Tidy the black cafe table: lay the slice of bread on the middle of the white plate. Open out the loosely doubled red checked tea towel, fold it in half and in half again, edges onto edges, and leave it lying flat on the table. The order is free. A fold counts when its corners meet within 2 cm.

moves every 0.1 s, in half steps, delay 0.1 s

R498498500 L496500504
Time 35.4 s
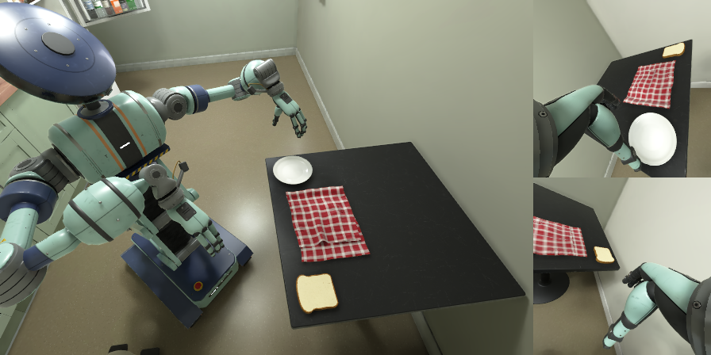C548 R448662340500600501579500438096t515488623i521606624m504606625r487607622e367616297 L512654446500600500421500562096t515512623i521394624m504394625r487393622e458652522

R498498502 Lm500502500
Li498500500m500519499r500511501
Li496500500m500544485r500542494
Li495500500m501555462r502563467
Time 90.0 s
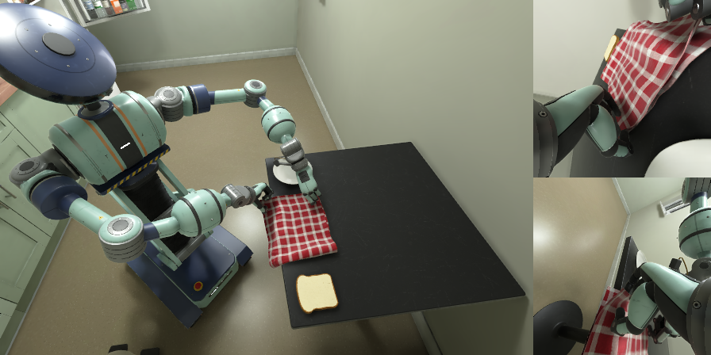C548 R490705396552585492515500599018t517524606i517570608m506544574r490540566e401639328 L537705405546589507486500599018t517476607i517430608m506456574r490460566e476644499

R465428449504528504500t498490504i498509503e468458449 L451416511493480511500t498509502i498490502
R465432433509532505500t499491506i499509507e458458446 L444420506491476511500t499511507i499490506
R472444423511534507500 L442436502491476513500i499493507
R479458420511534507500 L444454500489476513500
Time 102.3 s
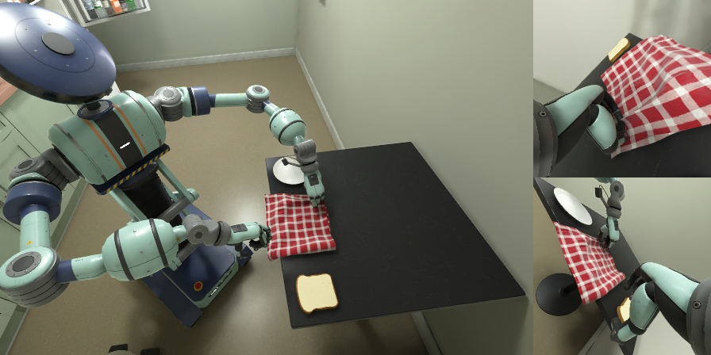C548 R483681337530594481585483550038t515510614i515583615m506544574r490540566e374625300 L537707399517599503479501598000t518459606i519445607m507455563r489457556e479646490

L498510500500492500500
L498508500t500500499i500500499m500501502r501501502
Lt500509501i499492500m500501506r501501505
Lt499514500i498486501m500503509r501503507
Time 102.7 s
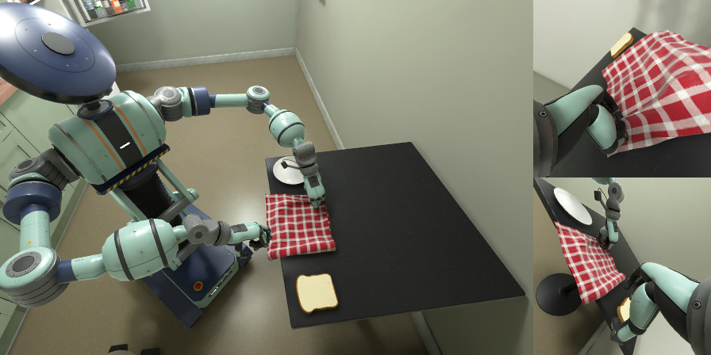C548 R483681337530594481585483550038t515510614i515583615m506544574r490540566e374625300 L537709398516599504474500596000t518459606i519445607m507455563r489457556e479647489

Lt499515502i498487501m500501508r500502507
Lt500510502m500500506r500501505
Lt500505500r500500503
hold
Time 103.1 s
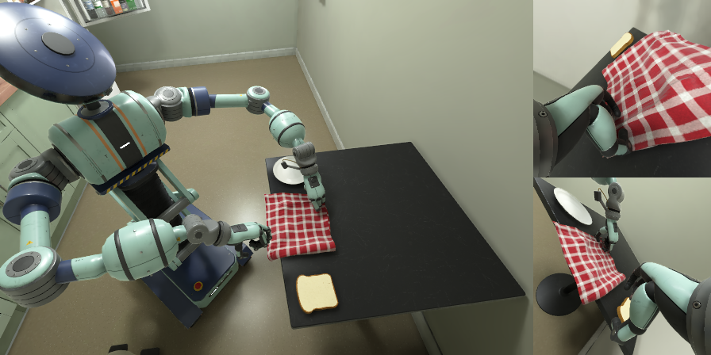C548 R483681337530594481585483550038t515510614i515583615m506544574r490540566e374625300 L537709398516599504474500596015t517474607i517431608m507457573r490460564e480647489

hold
hold
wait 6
L496478502
L492458505502502498500t500502500i500498500
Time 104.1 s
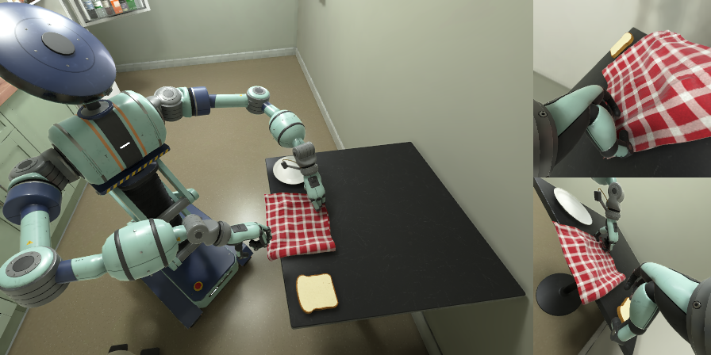C548 R483681337530594481585483550038t515510614i515583615m506544574r490540566e374625300 L537709398516599504474500596018t517476606i517430608m507457574r490460566e479647489

L483444514502506496500t499505500i499494500
L470444521501508494500t499508502i499491501
L463452528501508494500t498510507i498490506
L459466530501508494500t498510510i499493509
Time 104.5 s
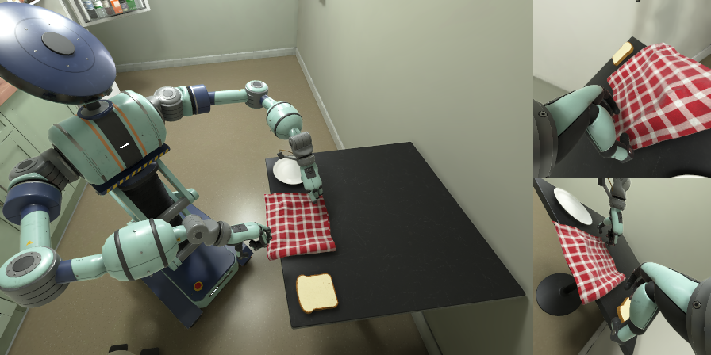C548 R483681337529594481585483550038t515510614i515583615m506544574r490540566e374625300 L533698401520598504478500598028t516483607i516423608m507457574r490460566e478643494

L465478528501506494500t499507508
L472484521502506496500t499503504i500497505
L483490512t499501502
Lt500501501i500498501
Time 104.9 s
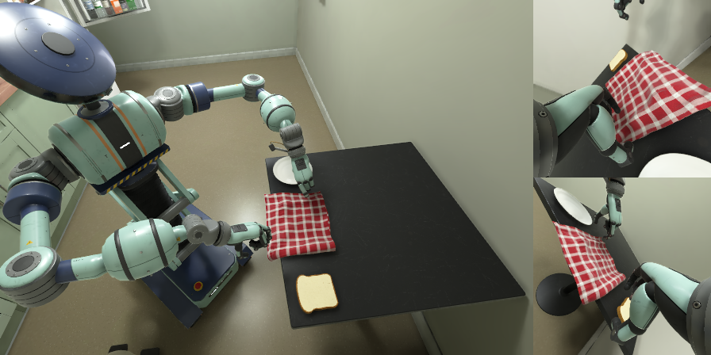C548 R483681337530594481585483550038t515510614i515583615m506544574r490540566e374625300 L527693406524597504482500598040t514491617i515416618m507457574r490460566e475640502

hold
hold
hold
R496502504502500498500t500499502i500501502 L484496502496492500500t500498496i500502497
R494506505504500496500t500495507i500505508 L468494501490484501500t500497497i500501500
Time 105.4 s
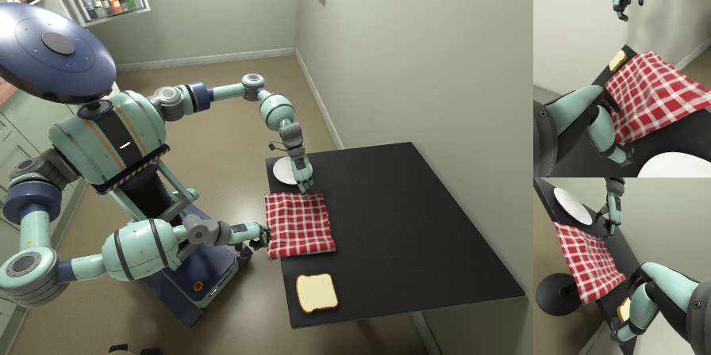C548 R484681337530594481585483550039t515510614i515584615m506544574r490540566e374625300 L526693406523597504482500598041t515492617i515415618m507457574r490460566e475640502

R494512505505500493500t500497507i500504507 L454494501484478504500t501494499i501506499m500500499r500500499
R495514507507502493500i500503505 L444492500482474504500t500498497i500502496m500499500r500500501
R493516509509502493500i500500501 L440492500480470502500t500496500i500504499m500500499r500499500
R493516509509500491500 L440494500478470502500t500492499i500507499m500500497r500500498
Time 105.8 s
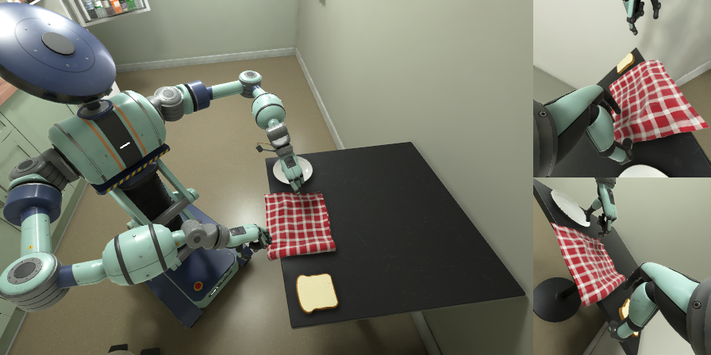C548 R483684338534593485585477548045t515507621i515589623m506544574r490540566e373629299 L516692406521598497465510593034t515487614i515420615m507456574r490460566e472640508

R495520507509500491500t500498501 L440498500478470502500t500501500i500499500m499500500r499500500
R495522507511500491500t500498500 L442500500478472498500t500499499i500502498m500500499r500500499
R495526509513500489500 L448506501476472497500t501496499i501505498m500500497r500500497e496510504
R493528511513502487500t499499500 L452512503473474495500t500504498i500497498m500500501r500500501
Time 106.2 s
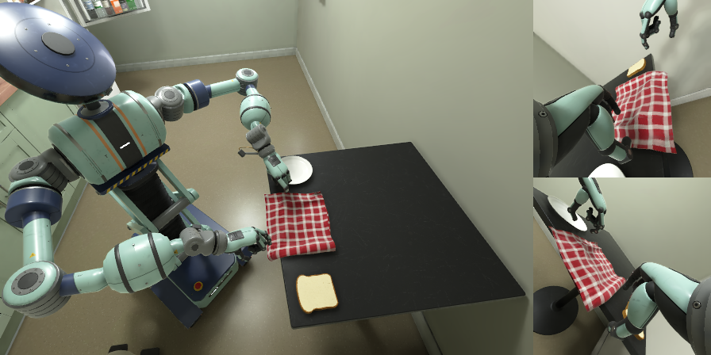C548 R483688339540591492583468546045t515506622i515588623m506544574r490540566e370636297 L504692405524596486447525581030t515484613i515422614m506457573r490460565e468640514

R493530511514502484500t500499500 L458518502473478491500
R493536513516500482500 L460524504472480487500
R493536513516498482500t499500500 L462526504472480485500
R493536511514500482500t499500500 L464526504472480485500
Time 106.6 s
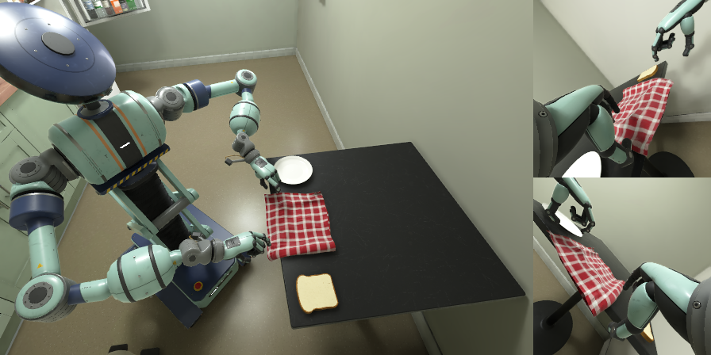C548 R483695341550586502579453540046t515505622i515588623m506544574r490540566e365650297 L496697405534590473438543565035t515488612i515419613m506457574r490460566e465643516

R495536511514500480500 L468528503474484483500
R497540512514498478500 L474528503476488480500
R499540510511496475500 L484532504478492478500
R501542508511494473500 L492536503479496476500
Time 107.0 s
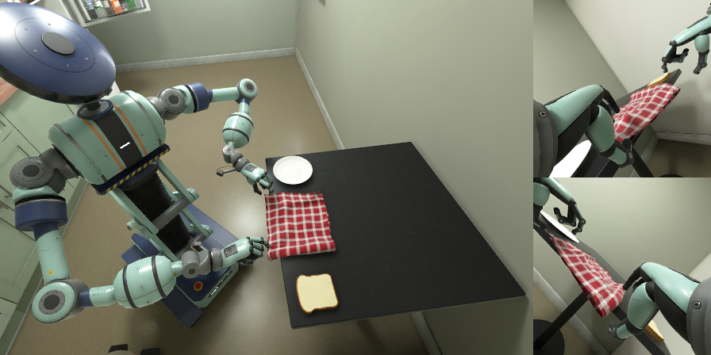C548 R483703343563577511570438535046t514505622i515588623m506544574r490540566e359667301 L490703405549578462439562549036t515488611i515418612m506457574r490460566e465652514

R505540506509496473500 L496536502482498478500
R507536505509496475500 L498534502482500480500e499544474
R517530510508496479500 L506524495484500482500e503538472
R532518515506498483500 L513514489488500485500e505532471
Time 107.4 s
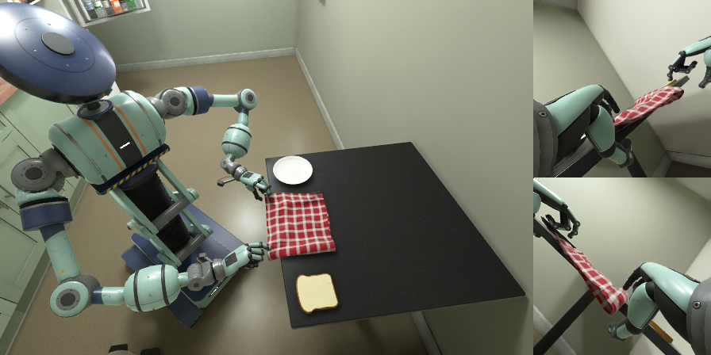C548 R485711344576563518556424532046t514505622i515588623m506544574r490540566e357680308 L490711405561564453450577539036t515488611i515418612m506457574r490460566e463661511

R540508520505500489500 L520506484493500489500
R544500519503500494500 L522500484495500492500
R540496518501500494500 L521496486
R532496515 L517496488498500498500
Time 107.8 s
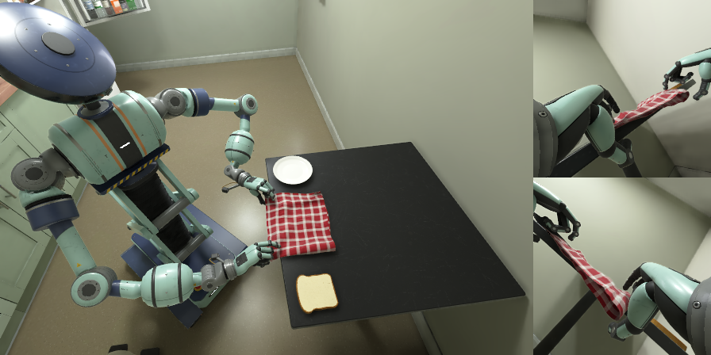C548 R495712347580556521549418530046t514505622i515588623m506544574r490540566e365683315 L495712401565557449455582535036t515488611i515418612m506457574r490460566e464666507

R515498510500500498500 L509496493
L502498498500500498500
hold
hold
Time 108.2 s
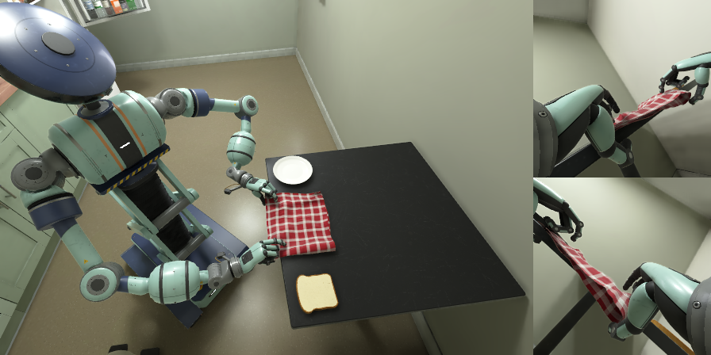C548 R498712349581555521548418530046t514505622i515588623m506544574r490540566e370683318 L497711400566556449456583534036t515488611i515418612m506457574r490460566e464667506

hold
hold
R498496500
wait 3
R496498502503498494500t501497502i500504502
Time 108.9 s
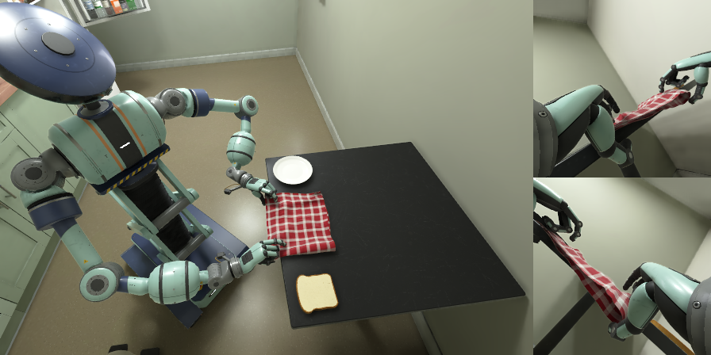C548 R498712349581555521548418530046t514505622i515588623m506544574r490540566e370683318 L497711400566556449456583534036t515488611i515418612m506457574r490460566e464667506

R496498500507498487500t501493502i500507502
R494500503508498481500t501491502i500508502
R494500503508496479500t500494501i500506501
R499498506508496479500
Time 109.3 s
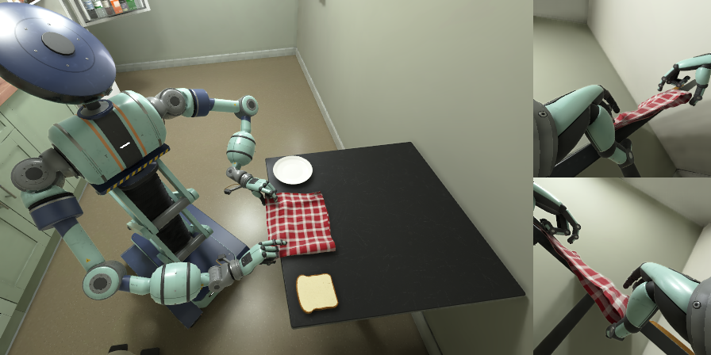C548 R498712348585547524541413527056t515498624i515596625m506544574r490540566e371684320 L497711400566556449456583534036t515488611i515418612m506457574r490460566e464667506

R505494508508496479500
R511492511505498485500
R515490510501500492500
R513486509
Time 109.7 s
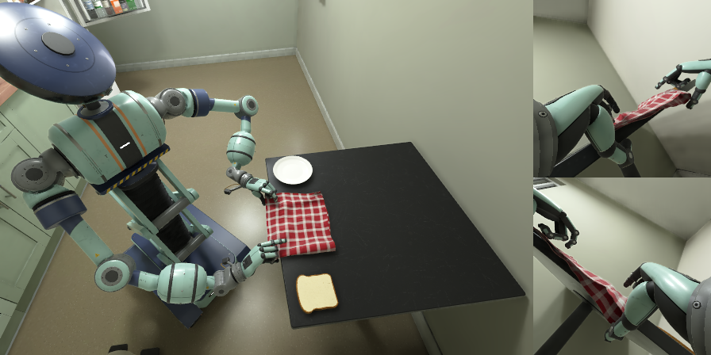C548 R500711350590534528527407524061t515495625i515599625m506544574r490540566e375686326 L497711400566556449456583534036t515488611i515418612m506457574r490460566e464667506

R509484507t500501500i500498500
R502484504500500502500t500504500i500495500 L496494502
R496486504500500504500 L496490502
R490488501499502506500t500504500i500496500 L500486502
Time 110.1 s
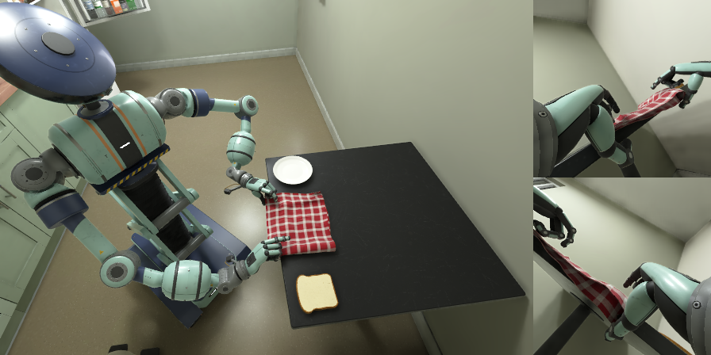C548 R503709351590533528526407524058t515497625i515596626m506544574r490540566e378685327 L497711400566556449456583534036t515488611i515418612m506457574r490460566e464667506

R484490500497502508500t500503500i500496500 L502482502
R480492500497502508500t500504500i500496499 L502478502
R480490500497502508500t500503499i500496497 L500476500
R482488502497502508500t500503497i500495493 L500476500
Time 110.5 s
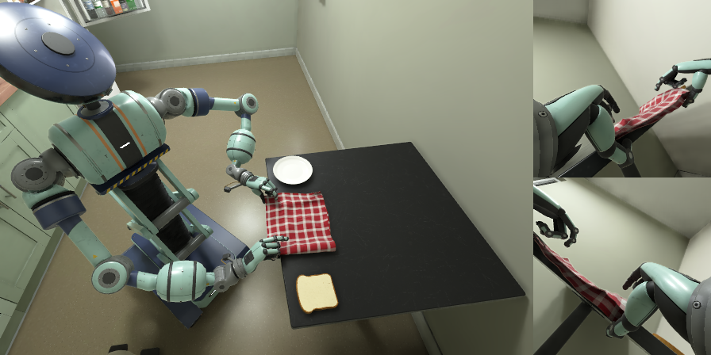C548 R501707350589538527532409525050t515502625i515590625m506544574r490540566e374685323 L497707400566556449456583534036t515488611i515418612m506457574r490460566e464665507

R486488501497500508500t500504494i500496492 L500476500t500498497i500502497
R490490501497500508500t500505493i500496492 L500480500500500500500t501494495i501505495
R492490503497502508500t499504494i500496493 L500486502
R494492503497502508500t500505492i501496493 L500490504t501495498i501504498
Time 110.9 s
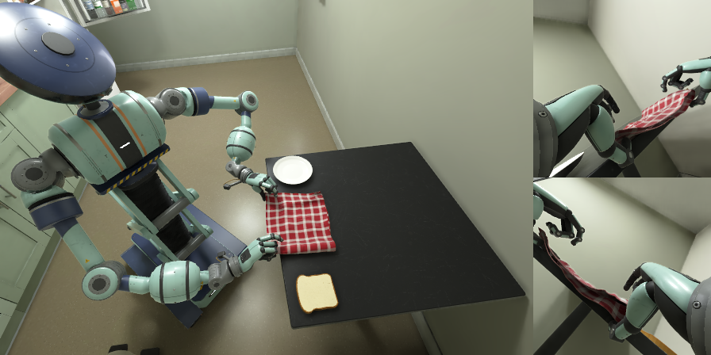C548 R498706350586544525538411527041t516507619i515584616m506544574r490540566e370684319 L498703399566556449456583534032t515486609i516421610m506457574r490460566e465663508

R494494503497500508500t500505491i501496493 L502494504t501496499i501504499
R496492502497500508500t501505492i501496495 L506498501t501495500i501505500
R494494503497502510500t500504495i500495498 L508502501i500505500
R496496500497502510500t500504497i500495500 L504504502i500505500
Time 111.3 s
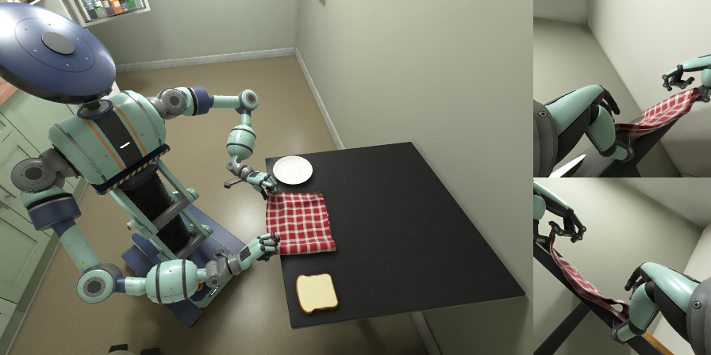C548 R498705350583550523543415529032t516514609i516578608m506544574r490540566e369682316 L499702400565556449456583534023t517480607i517427607m506457574r490460566e465662509

R498498500497502508500t501505499i501495501 L502504502t500498500i500505500
R498498502t501505499i501495500 L500506502i501505500
Rt501505500i501495500 L498506504t500497499i500505500
R496498502i500495500 L496506504t500497499i500505500
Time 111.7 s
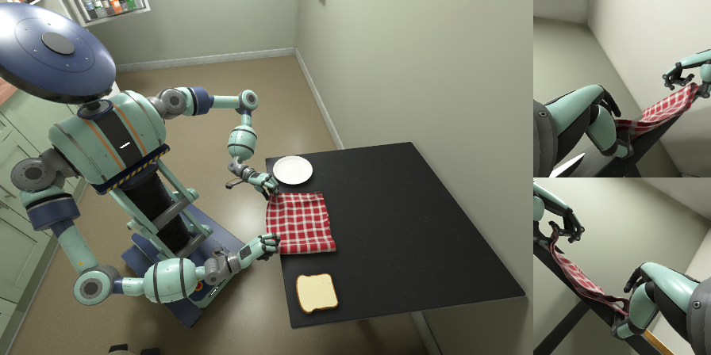C548 R498705349580556521549418530023t516519606i517572608m506544574r490540566e368681315 L500703400565556449456583534017t517477607i517433608m506457574r490460566e465662509

Rt500502500i500495500 L494506505t500496500i500505500
R494498501t500502500i500495500 L494504503t501496500i501505500
Rt501503500i501495500 L496504502t501496500i501505500
Rt501504500i501495500 L496504502t500496500i500505500
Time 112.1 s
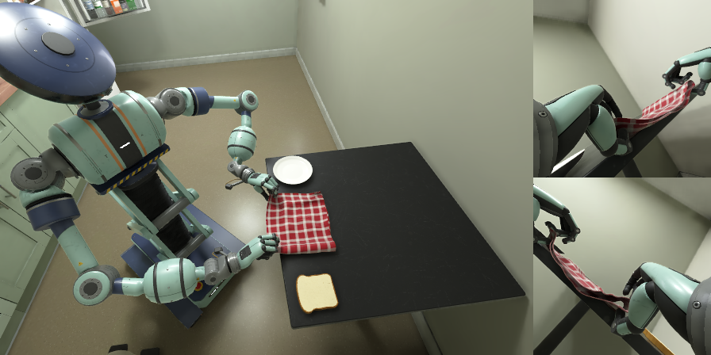C548 R497705349580556521549418530016t517523606i517566608m506544574r490540566e368681315 L499704400565556449456583534010t517472606i518438608m506457574r490460566e465663509

R494500503t501504500i501495500 L496504502t500496500i500505500
R494500501t500504500i500495500 L496504502t500496500i501505500
R494500501t500504500i500495500 L494504503t500496500i501505500
R494500501t500504500i500495500 L496504502t500496500i501505500
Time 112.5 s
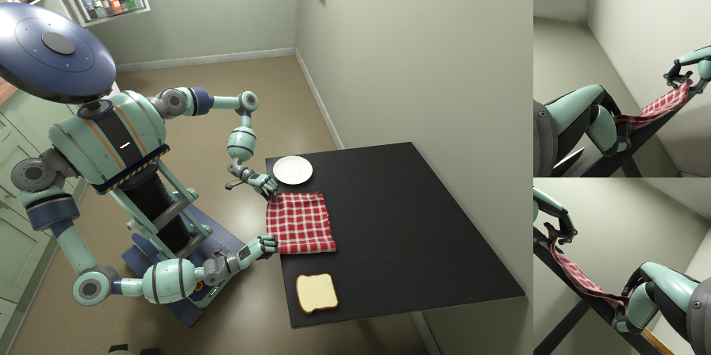C548 R497705349580556521549418530009t518528607i518559608m506544574r490540566e368681314 L499705401566556449456583534002t517467606i519444608m506457574r490460566e464663509

R494500501t500504500i501495500 Lt500496500i500505499
Rt500504500i501495500 L498500502i500505499
Rt500504499i501495499 Lt500496500
Rt500504500i500495499 Lt500498499i501504498
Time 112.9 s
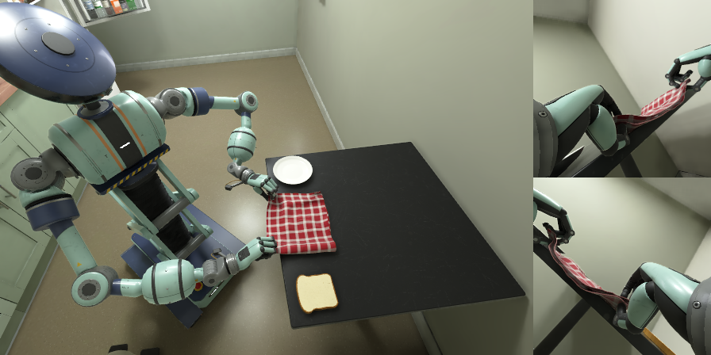C548 R496705348580555521549418530001t518533607i519554608m506544574r490540566e367681314 L499706401565556449456583534000t517464607i519448609m506457574r490460566e464663508

Rt500504500i500495499 Lt500495497i501505496r500500499
Rt500504500 Lt501491495i502509494m500500497r500500497
Rt500505499 Lt501488493i502511492
Rt500503498i501496497 Lm500500497r500500497
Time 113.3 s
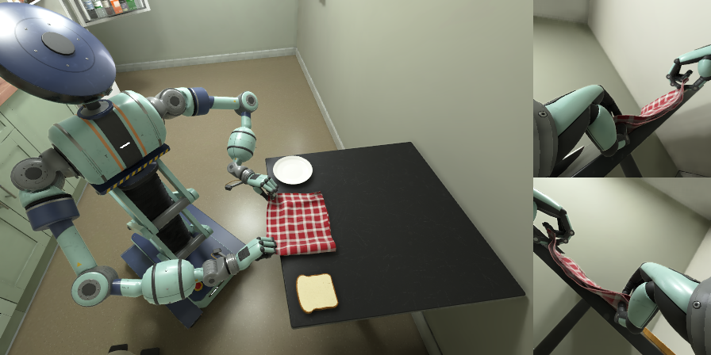C548 R496705348580556521549418530000t517535607i519551609m506544574r490540566e367681314 L499706401565556449456583534000t517464607i519449608m506457573r490460565e464663508

Rt501507495i502492494m500500497r500501498 Lt501489494m500500497r500500497
R498494502498500504500t501511494i502489492r500500497 L498496502502500504500m500500497
R498488502493502509500t501512494m500500497r500500497 L496488500507498509500m500500497r500500497
R496480500490504515500m500500497r500500497 L494480499512498515500m500500497r500499497
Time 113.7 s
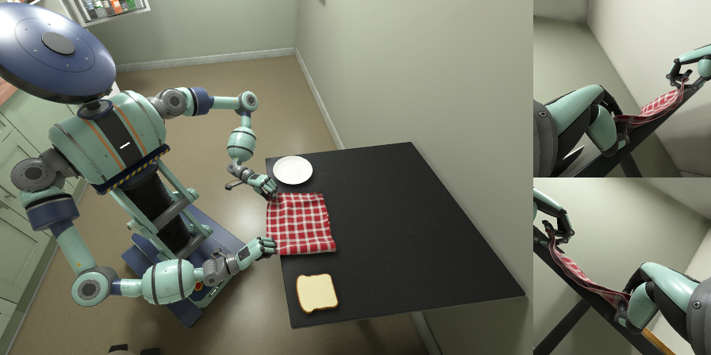C548 R496705348580557521550419530000t518536606i519550608m507544572r490541564e367681314 L499706401565557450455582535000t518463606i520449608m506457569r490460561e464663509

R496478502488506521500i502489492m500500497r500500497 L494476499516498518500m500500497
R498474502486506524500m500500497r500500497 L494474499518498520500m500500497r500499498e517474492
R498474502484506524500m500500497r500500497 L492474497516498522500r500499498
R496474500484508524500m500500497r500501497 L492474497516498522500m500499498
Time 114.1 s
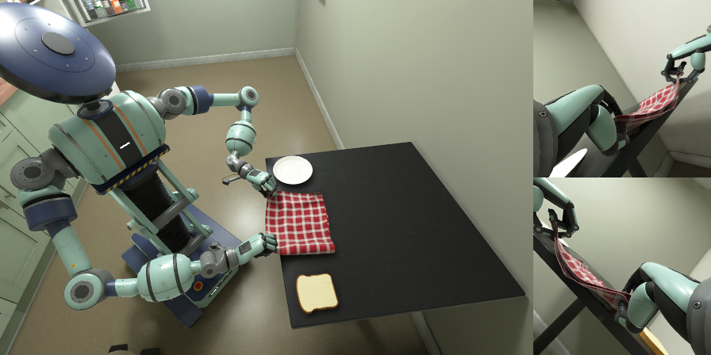C548 R496701348572569513562429535000t518537606i519550608m507544568r490540561e368674310 L497702401557570457444572542000t518463606i520449608m506456565r490459558e466658510

R496476500485508526500m500500497r500501497 L492474497518498522500r500499499
R496476500485508526500m500500497 L490476497516498522500m500499499r500499499
R496474500486508524500r500501498 L488476497516498522500
R496476502486508524500m500501498 L488476497516498520500
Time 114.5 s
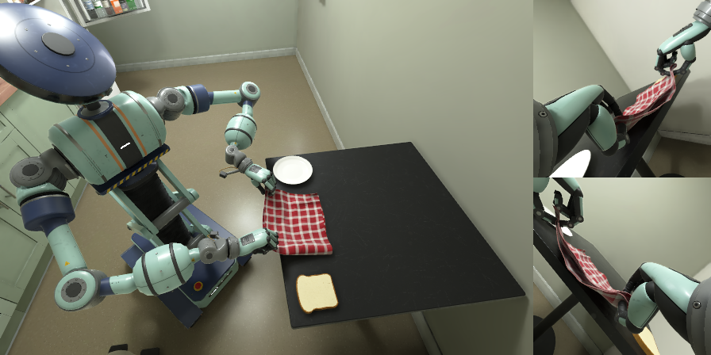C548 R496697346558581500575446538000t518537606i519550608m507544565r490541557e373662306 L495697400545583468432556548000t518463606i520449608m506455563r490457556e468653509

R496476500485510526500r500502499 L488476497516498520500
R494476501485510526500 L488478497516496522500
R494476501486510524500 L485478495516496522500
R496476498486508524500 L485480495514498521500
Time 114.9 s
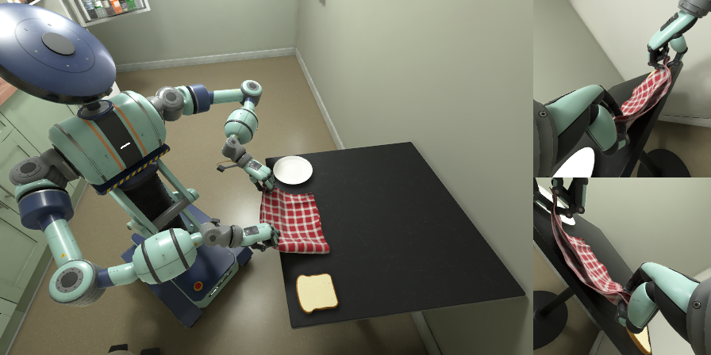C548 R495692345542590487586465537000t518537606i519550608m507545563r490543556e379649305 L493693399532592479423538552000t518463606i520449608m506455563r490457556e471650506

R496478500488508521500 L488480497512498519500
R496482500490506519500 L492484499512498517500
R496486502494504515500 L492488499509498513500
R498490500495504509500 L494490499505498508500
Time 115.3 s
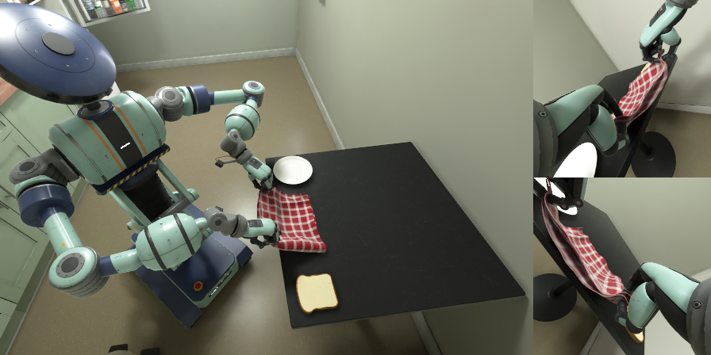C548 R494688344527594477592482535000t518537606i519550608m507545563r490543556e385639308 L490689399518598488418522553000t518463606i520449608m506455563r490457556e474648501

L496496500502500504500
R496498502
L498498502
hold
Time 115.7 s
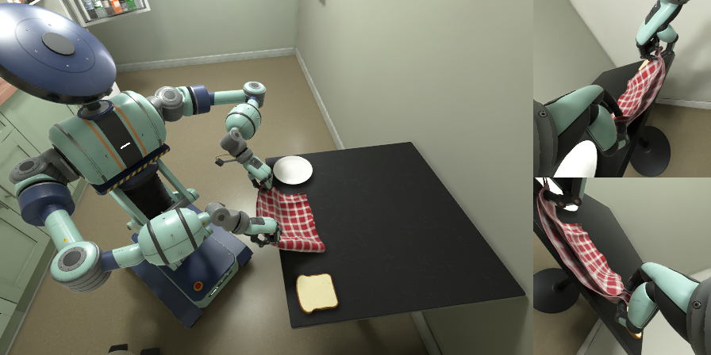C548 R494687344523594475593486533000t518537606i519550608m507545563r490543556e386637309 L489688398514599491417517553000t518463606i520449608m506455563r490457556e475647499

hold
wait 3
R510494503 L512494503502494504500
R525490505498500500500 L528490503503488510500
R537488506496500500500 L543490504504482516500e513492474
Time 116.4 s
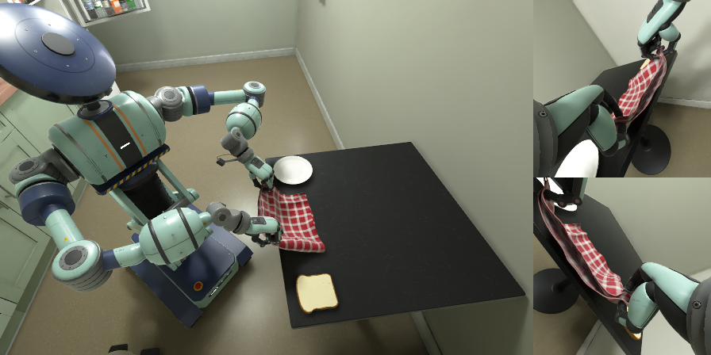C548 R496686344523594475593486533000t518537606i519550608m507545563r490543556e387637310 L491687399512599492415515551000t518463606i520449608m506455563r490457556e475647499

R545492507494500499500 L549494507504478518500
R547504507494500497500 L551506507501476514500
R545522509493500495500 L549522505497476512500
R545536509493498495500 L547538507495476511500
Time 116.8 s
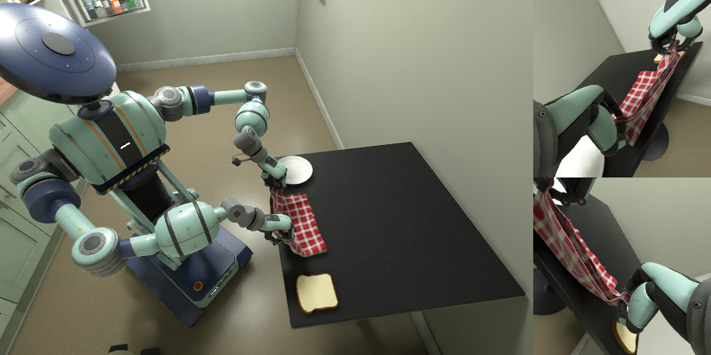C548 R506687345524593471593487534000t518537606i519550608m507545563r490543556e394636318 L501687400502600494407504537000t518463606i520449608m506455563r490457556e477645496

R543544508493498495500 L545544507495478507500
R535544506493498493500 L541544506494480503500
R529542507493498493500 L535542504494480503500
R527536507495498492500 L531538505494482503500
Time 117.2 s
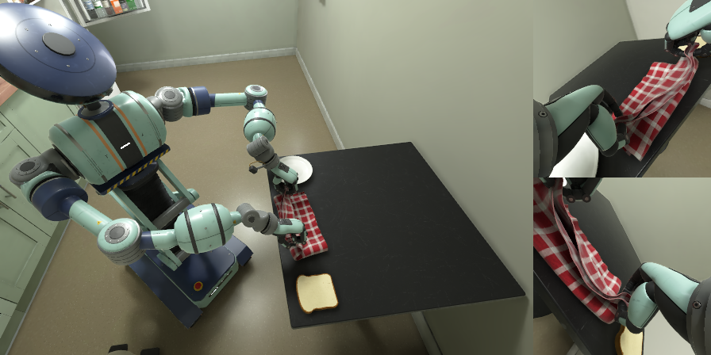C548 R516696346528590467592485536000t518537606i519550608m507545563r490543556e400642327 L511697401498599490402500521000t518463606i520449608m506455563r490457556e477649495

R523534508495498492500 L529536505494486501500
R517530506495496492500 L525530505496490498500
R511522507497496492500 L516524502498494500500
R503514506497496492500 L510516503498496500500
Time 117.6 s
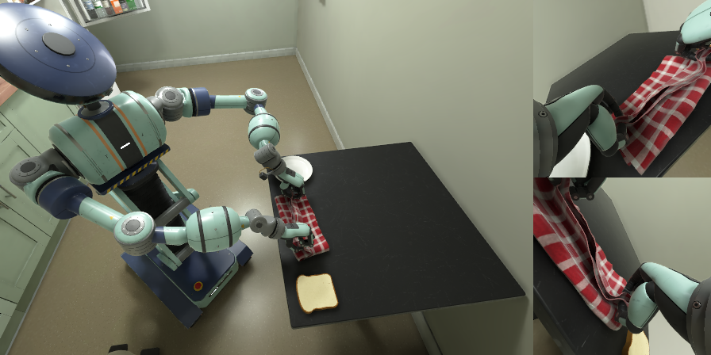C548 R522703347533588465590481539000t518537606i519550608m507545563r490543556e404647336 L517704401499599487401500512000t518463606i520449608m506455563r490457556e476652494

R496508504497496492500 L506508501
R492504505 L502502502
hold
hold
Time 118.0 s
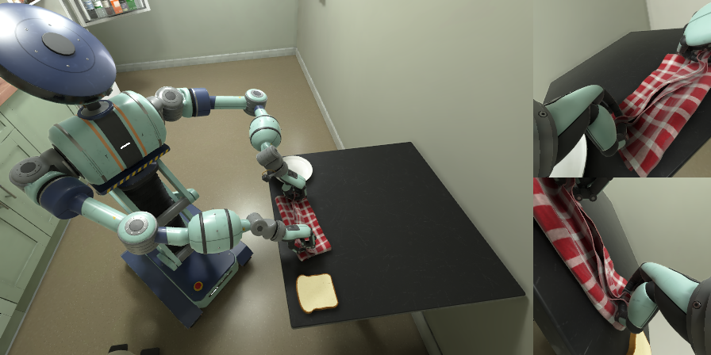C548 R524705347537586465589478541000t518537606i519550608m507545563r490543556e404650337 L519706401498599486401500511000t518463606i520449608m506455563r490457556e476653494

L498498502
hold
hold
R490498503
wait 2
